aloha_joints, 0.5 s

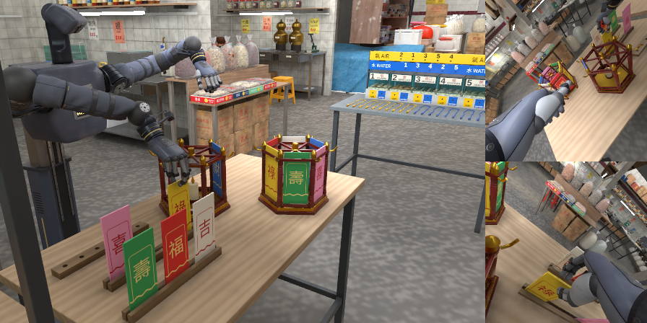R joints 112 40 -124 100 61 -58 85, 629 -213 203, 6 -1 -100, 98 -21 6, 19, tips 15 30 125, 24 64 126, 7 64 125, -10 40 66, -21 39 60. L joints 140 82 -118 116 103 -70 3, 456 333 351, 0 0 -100, -86 51 0, 0, tips 64 -96 80, 22 -63 93, 5 -64 98, -12 -60 93, -30 -54 80. Torso joints 729. Base. Camera 1205 -1152 652, -34 87 -34, 93 36 -1
[2.451, 1.431, -2.064, 2.018, 1.802, -1.217, 0.059, 0.00, 0.064, -0.096, 0.080, 0.022, -0.063, 0.093, 0.005, -0.064, 0.098, -0.012, -0.060, 0.093, -0.030, -0.054, 0.080, 1.955, 0.692, -2.157, 1.739, 1.062, -1.007, 1.480, 0.19, 0.015, 0.030, 0.125, 0.024, 0.064, 0.126, 0.007, 0.064, 0.125, -0.010, 0.040, 0.066, -0.021, 0.039, 0.060, 0.729, 0.000, 0.000, 0.000]

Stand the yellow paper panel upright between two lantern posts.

[2.452, 1.431, -2.064, 2.017, 1.803, -1.218, 0.059, 0.00, 0.064, -0.096, 0.080, 0.022, -0.063, 0.093, 0.005, -0.064, 0.098, -0.012, -0.059, 0.093, -0.030, -0.054, 0.080, 1.948, 0.690, -2.166, 1.738, 1.047, -0.994, 1.495, 0.12, 0.015, 0.036, 0.125, 0.024, 0.057, 0.126, 0.007, 0.058, 0.125, -0.010, 0.040, 0.066, -0.021, 0.039, 0.060, 0.728, 0.000, 0.000, 0.000]
